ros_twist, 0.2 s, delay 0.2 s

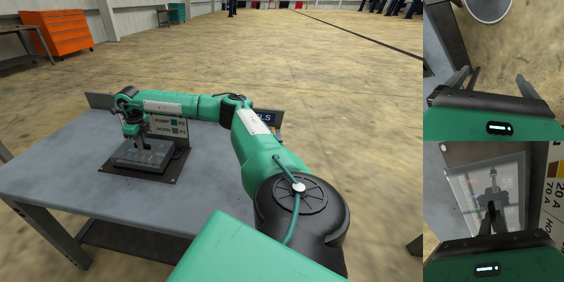R 663 -439 89, 1 0 -100, 34 -94 0, 11. L 478 148 372, 0 0 -100, 0 100 0, 110. Base. Head -58 37. Camera 98 -74 575, 42 -68 -60, -85 -53 0

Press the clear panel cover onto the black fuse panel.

right_twist: {linear: {x: -0.004, y: 0.003, z: 0.007}, angular: {x: 0.00, y: 0.00, z: 0.00}}
right_gripper: {position: 0.035}
left_twist: {linear: {x: -0.005, y: 0.001, z: 0.002}, angular: {x: 0.00, y: 0.00, z: 0.00}}
left_gripper: {position: 0.110}
cmd_vel: {linear: {x: 0.000, y: 0.000}, angular: {z: 0.00}}
head: {pan: 0.00, tilt: 0.00}
